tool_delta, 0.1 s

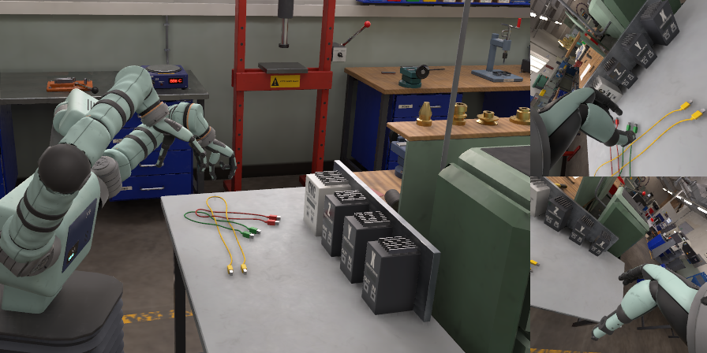R -172 499 1349, 0 100 0, 99 0 -11, 81, tips 13 -10 103, 18 89 104, 3 90 105. L -96 654 1695, -3 100 6, -96 -1 -28, 21, tips 13 -16 105, 13 -62 105, 5 -36 63. Base. Camera 914, 1 36 93, 100 -4 0

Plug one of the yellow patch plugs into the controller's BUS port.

R500500500500500500500 L519494544498510495489t501489498i501511498m500500498 B500500500
